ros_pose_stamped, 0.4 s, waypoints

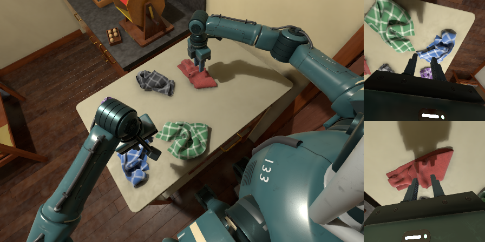R 600 -145 910, 0 0 -100, -99 10 0, 32. L 377 232 1014, 10 0 -99, 0 100 0, 35. Base. Camera 146 188 1505, 41 -17 -90, -56 -83 -9
right_pose: {position: {x: 0.6000, y: -0.1452, z: 0.9098}, orientation: {x: 0.669, y: -0.743, z: 0.000, w: 0.001}}
right_gripper: {position: 0.0322}
left_pose: {position: {x: 0.3768, y: 0.2323, z: 1.0140}, orientation: {x: -0.001, y: 0.999, z: 0.000, w: 0.051}}
left_gripper: {position: 0.0345}
base: {forward: 0.0000, left: 0.0000, turn_left: 0.000}

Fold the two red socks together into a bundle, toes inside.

right_pose: {position: {x: 0.5560, y: -0.1538, z: 0.9257}, orientation: {x: 0.542, y: -0.840, z: -0.003, w: 0.001}}
right_gripper: {position: 0.0362}
left_pose: {position: {x: 0.3768, y: 0.2322, z: 1.0141}, orientation: {x: -0.001, y: 0.999, z: 0.000, w: 0.051}}
base: {forward: 0.0002, left: 0.0002, turn_left: 0.000}
